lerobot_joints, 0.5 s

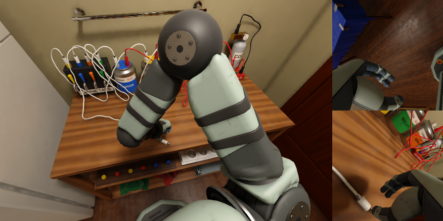R joints 138 -7 42 126 62 -16 72, 389 -160 69, -12 -8 -99, 57 -82 0, 26, tips 13 20 104, 20 59 105, 6 58 105, -8 34 55. L joints 158 -2 -72 121 15 -70 8, 119 439 252, -32 -70 -63, 40 -71 58, 26, tips 13 -20 104, 20 -59 105, 5 -59 105, -8 -34 56. Torso joints 595. Base. Head -27 50. Camera 121 -34 583, 57 -30 -77, -46 -89 0
{"right_j1.pos": 138.3, "right_j2.pos": -7.2, "right_j3.pos": 41.8, "right_j4.pos": 126.5, "right_j5.pos": 62.2, "right_j6.pos": -16.2, "right_j7.pos": 72.4, "right_grip.pos": 32, "right_thumb_x.pos": 12.6, "right_thumb_y.pos": 20.0, "right_thumb_z.pos": 104.3, "right_index_x.pos": 19.8, "right_index_y.pos": 58.6, "right_index_z.pos": 105.4, "right_middle_x.pos": 5.6, "right_middle_y.pos": 58.5, "right_middle_z.pos": 104.9, "right_ring_x.pos": -8.4, "right_ring_y.pos": 33.6, "right_ring_z.pos": 55.5, "left_j1.pos": 158.5, "left_j2.pos": -2.0, "left_j3.pos": -72.4, "left_j4.pos": 121.2, "left_j5.pos": 15.1, "left_j6.pos": -70.2, "left_j7.pos": 8.3, "left_grip.pos": 33, "left_thumb_x.pos": 13.0, "left_thumb_y.pos": -19.8, "left_thumb_z.pos": 104.4, "left_index_x.pos": 20.2, "left_index_y.pos": -58.7, "left_index_z.pos": 105.1, "left_middle_x.pos": 5.4, "left_middle_y.pos": -58.9, "left_middle_z.pos": 104.7, "left_ring_x.pos": -8.3, "left_ring_y.pos": -34.1, "left_ring_z.pos": 55.8, "t1.pos": 594.6, "forward.pos": 0.0, "left.pos": 0.0, "turn_left.pos": 0.0, "pan.pos": -27.5, "tilt.pos": 50.0}

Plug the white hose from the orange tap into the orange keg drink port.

{"right_j1.pos": 129.1, "right_j2.pos": -9.6, "right_j3.pos": 37.3, "right_j4.pos": 127.4, "right_j5.pos": 60.0, "right_j6.pos": -3.8, "right_j7.pos": 81.6, "right_grip.pos": 33, "right_thumb_x.pos": 12.7, "right_thumb_y.pos": 19.3, "right_thumb_z.pos": 104.7, "right_index_x.pos": 19.8, "right_index_y.pos": 58.4, "right_index_z.pos": 105.3, "right_middle_x.pos": 5.0, "right_middle_y.pos": 58.9, "right_middle_z.pos": 105.0, "right_ring_x.pos": -8.4, "right_ring_y.pos": 33.6, "right_ring_z.pos": 55.6, "left_j1.pos": 158.5, "left_j2.pos": -2.0, "left_j3.pos": -72.4, "left_j4.pos": 121.2, "left_j5.pos": 15.1, "left_j6.pos": -70.1, "left_j7.pos": 8.3, "left_grip.pos": 33, "left_thumb_x.pos": 12.7, "left_thumb_y.pos": -19.4, "left_thumb_z.pos": 104.4, "left_index_x.pos": 20.2, "left_index_y.pos": -59.3, "left_index_z.pos": 105.1, "left_middle_x.pos": 5.4, "left_middle_y.pos": -58.9, "left_middle_z.pos": 104.7, "left_ring_x.pos": -8.3, "left_ring_y.pos": -34.1, "left_ring_z.pos": 55.9, "t1.pos": 594.6, "forward.pos": 0.0, "left.pos": 0.0, "turn_left.pos": 0.0, "pan.pos": -27.4, "tilt.pos": 50.0}
